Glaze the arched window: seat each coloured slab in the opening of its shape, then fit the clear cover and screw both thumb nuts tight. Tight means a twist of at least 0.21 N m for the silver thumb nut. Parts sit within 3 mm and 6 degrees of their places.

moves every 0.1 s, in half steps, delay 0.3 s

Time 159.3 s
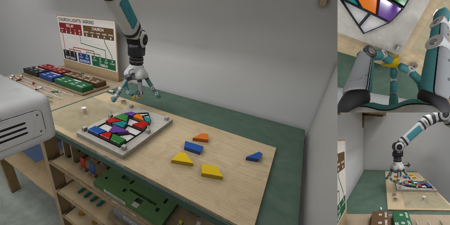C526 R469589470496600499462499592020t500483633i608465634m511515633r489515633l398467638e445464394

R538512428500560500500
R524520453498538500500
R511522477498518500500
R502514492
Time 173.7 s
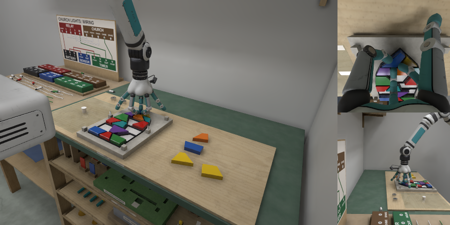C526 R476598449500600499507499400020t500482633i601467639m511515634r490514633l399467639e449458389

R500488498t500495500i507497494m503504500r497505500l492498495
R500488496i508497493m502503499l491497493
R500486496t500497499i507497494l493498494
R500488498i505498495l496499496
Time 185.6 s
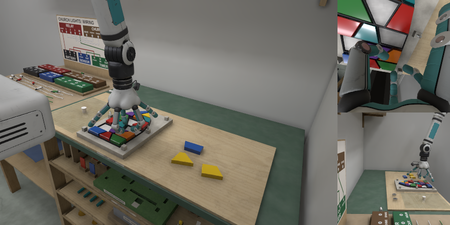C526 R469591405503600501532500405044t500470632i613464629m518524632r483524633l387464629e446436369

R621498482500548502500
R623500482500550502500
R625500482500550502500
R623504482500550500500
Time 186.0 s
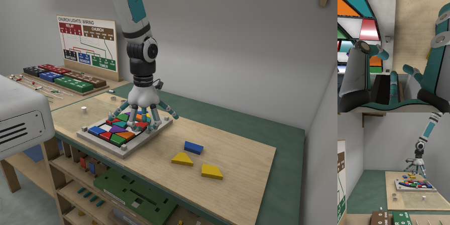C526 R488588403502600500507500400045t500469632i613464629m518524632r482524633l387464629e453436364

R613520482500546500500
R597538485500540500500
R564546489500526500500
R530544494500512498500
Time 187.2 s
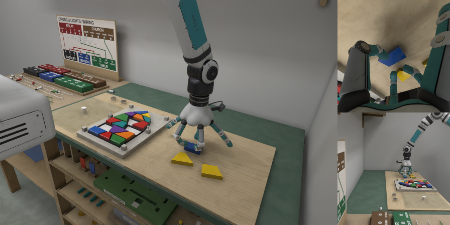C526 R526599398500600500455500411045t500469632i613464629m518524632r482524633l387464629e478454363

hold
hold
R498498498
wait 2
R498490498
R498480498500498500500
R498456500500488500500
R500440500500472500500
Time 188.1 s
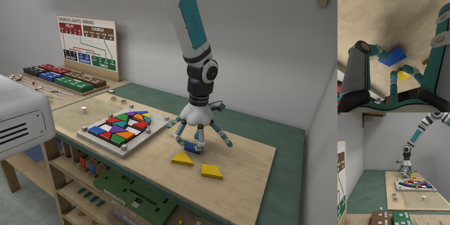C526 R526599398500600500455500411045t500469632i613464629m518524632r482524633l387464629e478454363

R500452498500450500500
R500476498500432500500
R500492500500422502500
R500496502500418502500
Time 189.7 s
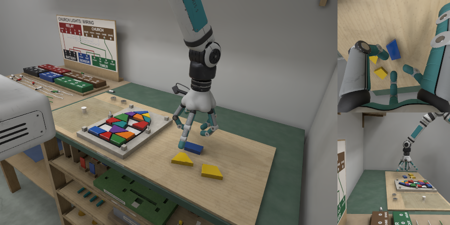C526 R527588399500600500600500493045t500469632i613464629m518524632r482524633l387464629e474448360

R498500498500418500500
R500504500500420500500
R500522500500426500500
R500540500500436500500
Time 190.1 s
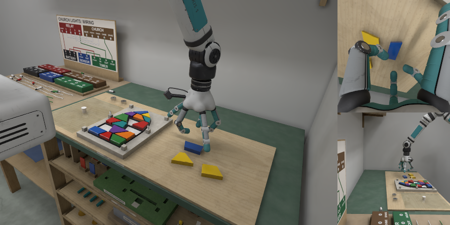C526 R527588399500600500586500552045t500469632i613464629m518524632r482524633l387464629e474448360

R500546498500458500500
R500542498500480500500
R498526498
R498508498
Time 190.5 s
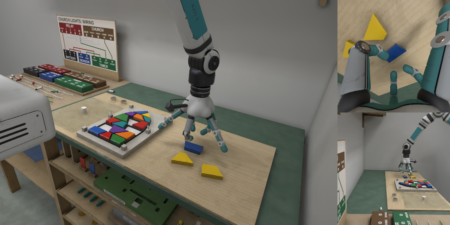C526 R527594399500600499549501587045t500469632i613464629m518524632r482524633l387464629e475451362

hold
hold
hold
R500506498
R500514498502502500500
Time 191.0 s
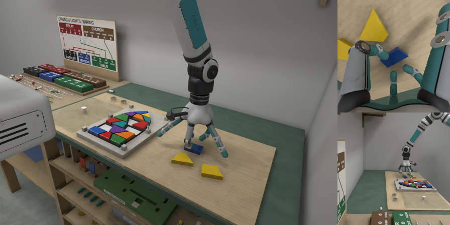C526 R527599399500600499545501589045t500469632i613464629m518524632r482524633l387464629e478455363

R500518498
R500518498
R500516498
R500510498
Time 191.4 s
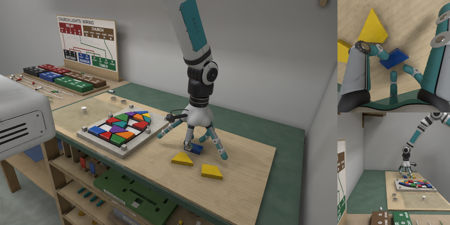C526 R527601399500600500546500589045t500469632i613464629m518524632r482524633l387464629e478456364

hold
hold
hold
Rt500502500m498498500r502497500
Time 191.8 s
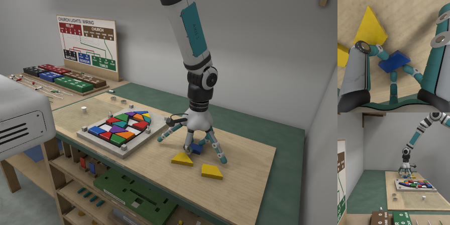C526 R527605399500600500546500589045t500469632i613464629m518524632r482524633l387464629e480458365

Rt500505500m496495500r504494500
Rt500508500m494492500r506492500
Rt500505500m497496500r503496499
Rt500501500m500500499r501499499
Rt500503498i498501502m499498498r501497497l502501502
Rt500503497i494502505m499497497l506502505
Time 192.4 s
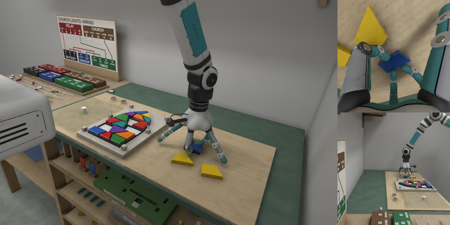C526 R527605399500600500546500589036t500473633i613464629m515521633r485521634l387464629e480458365

hold
Ri494502505l506502505
Ri494502505r501496498l506502505
Rt500503499i494502505m500497499l506502505
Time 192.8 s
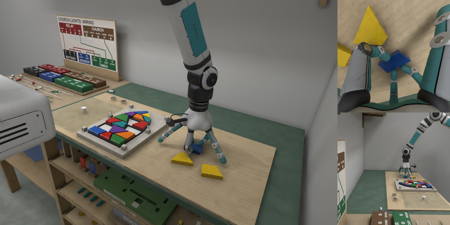C526 R527604399500600500546500589035t500474633i611464631m515521633r486521633l389464631e480458365

Ri494502504l506502504
Ri494502504l506502504
hold
Ri495501503r500496498l505501503
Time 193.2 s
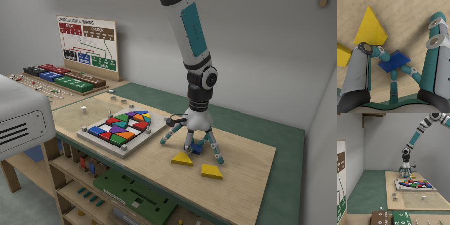C526 R527604399500600500546500589035t500474632i602467638m514521632r486520633l398467638e480458365

R498494498
R498486498
R488464503
R466434510500502500500
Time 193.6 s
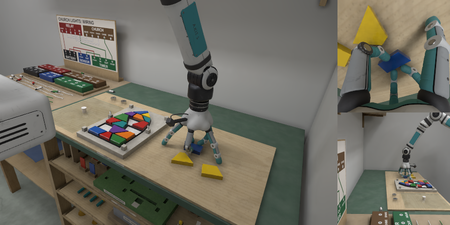C526 R527604399500600500546500589035t500473632i596469641m514520632r486520633l404469642e480458365

R435428519500504500500
R403446531500504500500
R384472538500506500500
R376488540500506500500
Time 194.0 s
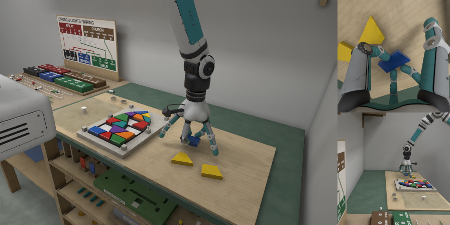C526 R522595401500600500547500588035t500473633i595469642m514520632r486520633l405469642e476452363

R376496540500506502500
R378500538500506502500
R388504534500506502500t500504497m501498499r500497499
R403508529502504500500
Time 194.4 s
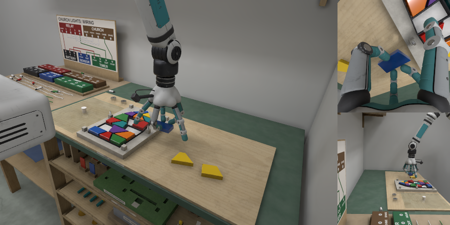C526 R501590408501600500550499587035t500473633i595469642m514520632r486520633l405469642e462442366

R433516519502504502500
R468524510
R492522500500500502500
R500512498
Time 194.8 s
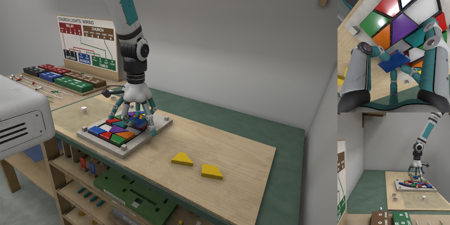C526 R475591416501600500554499584035t500473632i595469642m515520632r486520633l405469642e450439372

hold
hold
hold
hold
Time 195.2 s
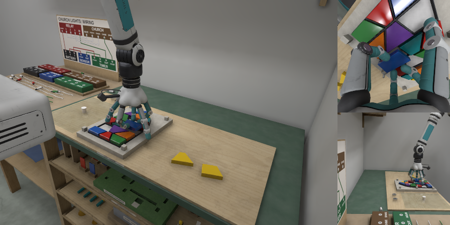C526 R472595417500600500554500584035t500473632i595469642m515520632r486520633l405469642e449442375

hold
R502498498
R504498496
Rm501497500r499496499
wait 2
R500500500
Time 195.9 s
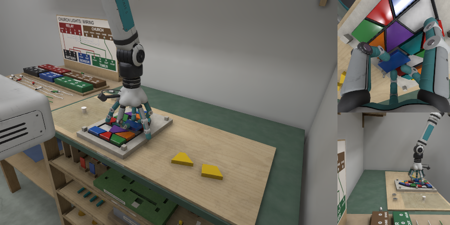C526 R473595417500600500554500584035t500473632i595469642m515520632r486520633l405469642e449442375

R502504500500498502500
R502508498
R502508498500498502500
R500508498
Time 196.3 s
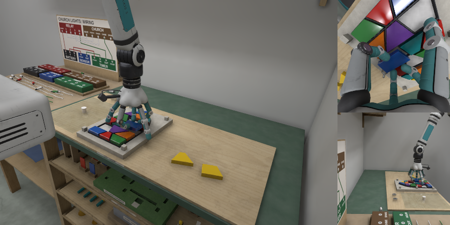C526 R473595417500600500554500584036t500473632i595469642m516520633r485520633l405469642e449442375

R500506498
R500504498
hold
hold
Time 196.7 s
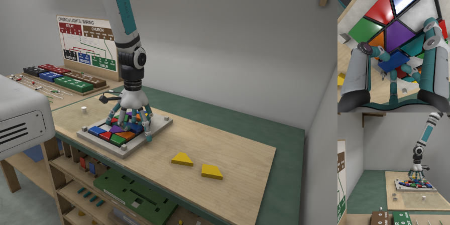C526 R473597417499600500553501585036t500473632i595469642m516520633r485520633l405469642e451444376

hold
Rt500502499m500498499r500498499
R500496496t500501500m500499500r500500501
Rt500499500m500501500r500501500
R500494498m501501500r499501500
R500492498t500498500i501500499m501502500r499502500l499500499
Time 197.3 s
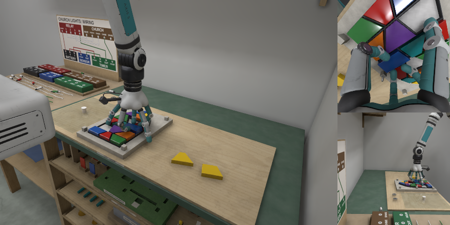C526 R473598417499600500553501585036t500473633i595469642m516520633r485520633l405469642e451444377

R500490498t500495500i509497494m503504500r497505500l491497494
R502488496t500497500i512496492r497504499l487496491
R502486496i512496492m501503499r498503499l486496490
R500488498i510497492l490497492
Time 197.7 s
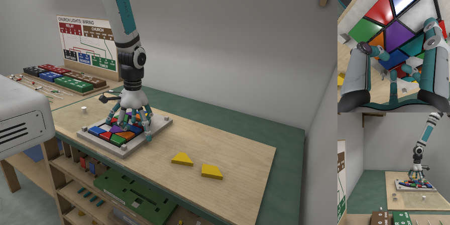C526 R473597417499600500553501585039t500472633i595469642m517521633r484521634l405469642e450444376

R500492498
Ri503499497l497499497
Ri504499496
R500498498i504499496
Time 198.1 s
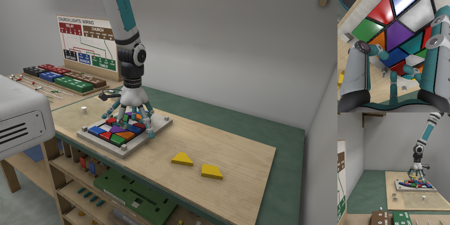C526 R473595417499600500553501585046t500469633i610464632m518525632r482525633l390464631e450442375

hold
R500496498t500498501i502499498m501502501r499502501
R502492498
R504484496500502500500t500498501
R509472489500512500500i504499496m501501501
R521466481500526500500
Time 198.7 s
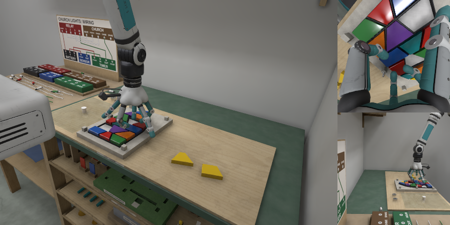C526 R473594417499600500553501585048t500468633i610464632m518526633r481526633l388464629e450442375

R540476466500548500500
R558490451500568500500
R565498447500578500500i503499497
R567498446500580500500
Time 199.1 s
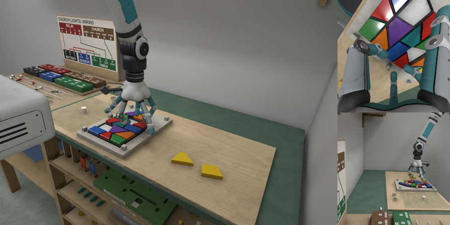C526 R475589416499600500561500579050t500467634i610464632m519527634r481527634l388464629e449439371

R567498446500580500500i504499496
R565498445498580498500
R565500445498580498500
R565500447500580500500
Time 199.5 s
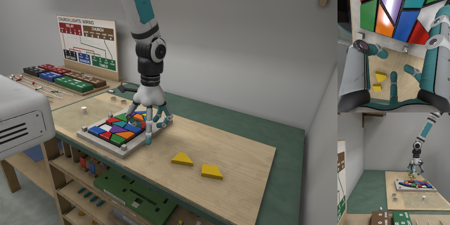C526 R490588404499600501596501529050t500467634i610464632m519527634r481527634l388464629e456438365

R567502446500580500500
R565506447498580498500
R558526453498570498500
R546544462500556500500
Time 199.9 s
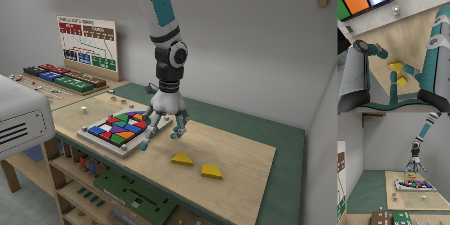C526 R503588394499600501597501476050t500467634i611464631m519527634r481527634l388464629e463438359

R529546476500534500500
R511538487500514498500
R500522496500504498500
hold
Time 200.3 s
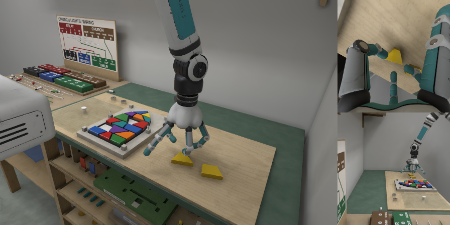C526 R515594385499600501572501431050t500467634i611464631m519527634r481527634l388464629e472444355

hold
hold
hold
hold
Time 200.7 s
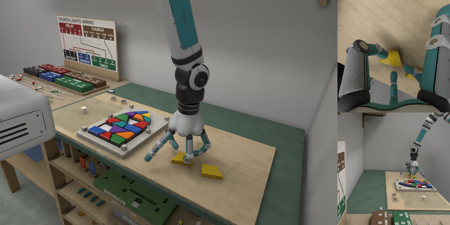C526 R517599383500600501567501426050t500467634i611464631m519527634r481527634l388464629e476447356

hold
R498498498
R496498498
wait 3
R500506500
R498514500498498500500
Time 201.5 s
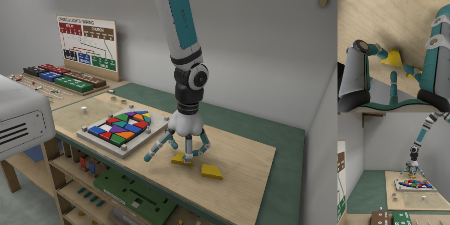C526 R517599383500600501567501426050t500467634i611464631m519527634r481527634l388464629e476447356

R498518500
R498518500
R500514498
R500510498
hold
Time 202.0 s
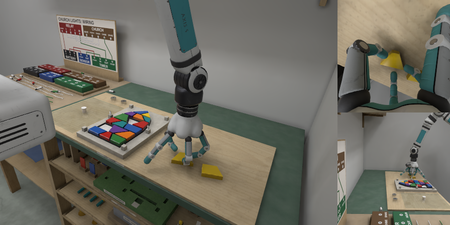C526 R516601383500600500568500427050t500467634i611464631m519527634r481527634l388464629e477449358

hold
hold
Rt500504499i502499498m498497499r502497499
Rt500507499m496494499r504494499
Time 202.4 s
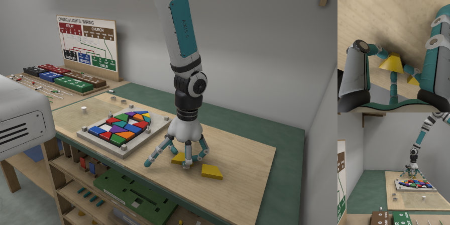C526 R517605384500600500568500427050t500467634i611464631m519527634r481527634l388464629e478451359

Rt500510499m494492499r506492499
Rt500500499m500500499r500500499
Rt500500497i499500501m499500497r501500497l503501503
Ri496501504m499499497r501499497l506502505
Rt500504498i494502505m497496498r503496498l506502505
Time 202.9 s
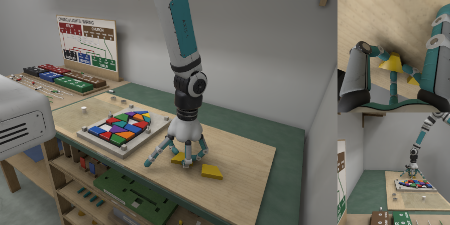C526 R517604384500600500568500427041t500472633i611464631m517523634r483523633l388464629e478451358

Ri494502505l506502505
Rt500504500i494502504r503497499l506502505
Ri495502504l506502504
Rt500504499i495502504l506502504
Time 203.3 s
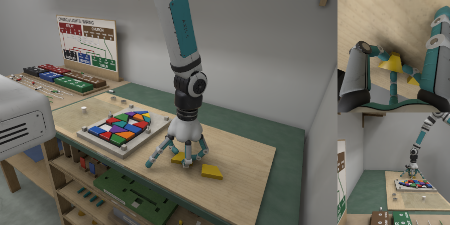C526 R516605384500600500568500427041t500472631i608465634m517523632r483523632l392465633e478451359

Ri495502503r503496498l506502504
Ri498500501l506502504
R498494498
R498486498i498500501m496498498r504496498l504501502
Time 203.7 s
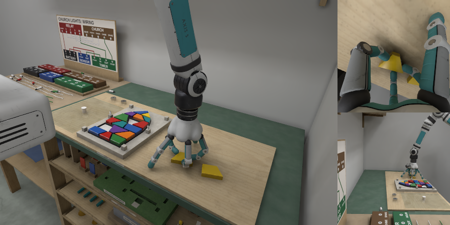C526 R516604384500600500568500427041t500472632i602467639m517522633r483523633l399467639e478451358

R494464504500492500500t500503498m497498499r504497498
R487434513500476500500t500502499i499501501m497499499l499500499
R473428525500456498500l496499498
R458448538500434500500i501500499
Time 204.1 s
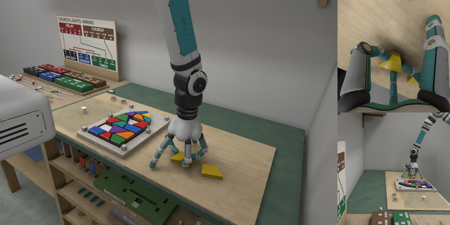C526 R516603384500600500568500427040t500473633i599468640m517522633r482523633l405469642e477450358

R450474549500418500500i502499499
R451490553500414500500t500503498i500500499m496498498l501500500
R451496551500414500500i499500500l502501501
R450498549500414502500i500500499r505497497l503501501
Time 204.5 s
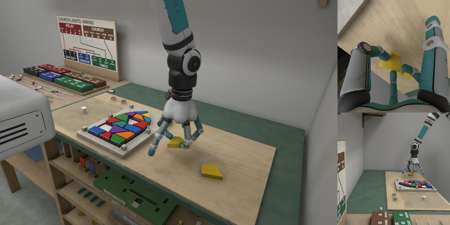C526 R511591389500600500588499452040t500473633i598469641m517522633r483522633l403469641e468441357

R449500551500414502500i497501502l502501501
R449500551500414500500i496501502
R451498551500414500500l501500501
R451498551500414502500
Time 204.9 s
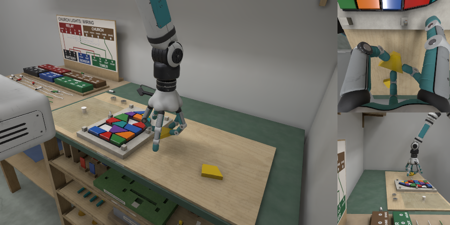C526 R500590400501600499599499515040t500473632i598468641m517522633r483522633l404469642e462440363

R450498549502414502500
R450498549502414500500
R450498549500414500500
R448498549500414500500
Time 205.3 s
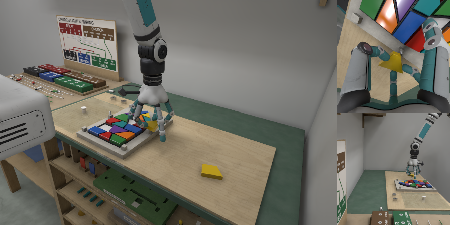C526 R489590412501600499570500571040t500473632i594469643m517522633r483522633l406470643e456441369

R450500549500416502500
R454506546500420502500
R464514536502436500500
R477522521502460500500
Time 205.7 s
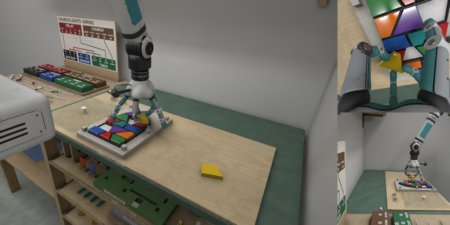C526 R478590423501600500513500599040t500473632i594469643m517522633r483522633l406470643e450442374

R490522509500480502500m495499498r506497497
R498512502
R500502498502500500500
R500498496
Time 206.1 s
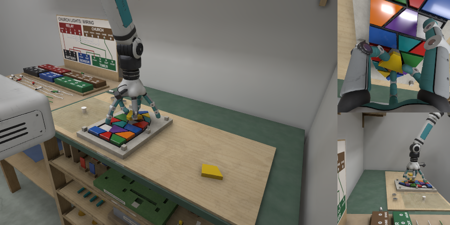C526 R470592431501600500468500595040t500473632i594469643m517522633r483522633l406470643e446445380

R500498496
hold
hold
hold
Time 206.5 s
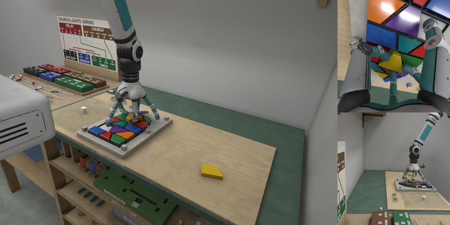C526 R470595432500600501463500593040t500473632i594469643m517523633r483522633l406470643e446446381

hold
R502498496
hold
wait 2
R502498498498488500500
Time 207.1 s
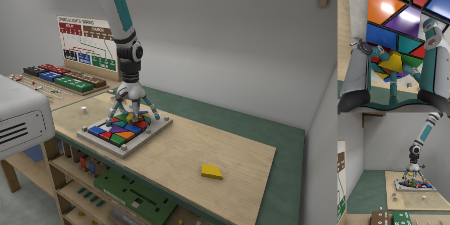C526 R470595431500600501464499593040t500473632i594469643m517523633r483522633l406470643e447446381

R504498500498478500500
R504500500498482502500
R504502498500490502500
R502502498500496500500
hold
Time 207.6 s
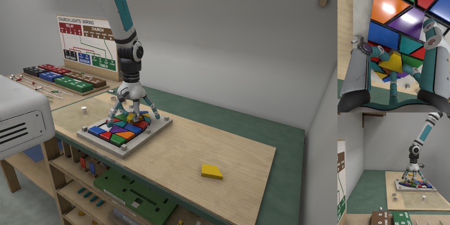C526 R470595432500600500456500590040t500473632i594469643m517523633r483522633l406470643e447447381

hold
hold
Rt500501499m497499499r503499498
Rt500499500m500499500r500499500
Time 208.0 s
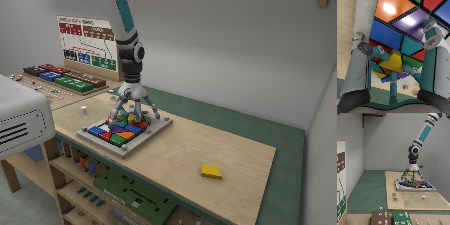C526 R470596432500600499452501588040t500473632i594469643m517523633r483522633l406470643e447447382

R502496498m500501500r500501500
R500494498t500499500m501501500r499501500
R500490496t500497500i506498496m502503500r498503500l494498496
R500488496t500495501i513496492m502504501r498504501l488496492
R502486498i514495490l487496491
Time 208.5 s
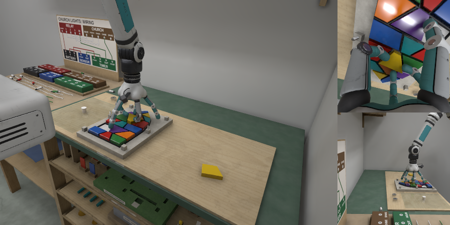C526 R471596432500600499452501588040t500472632i594469643m517522633r483522633l406470643e447447382

R502486498i512496491l489497492
R500490496i508498494l492497494
R500492496i505499496l494498495
hold
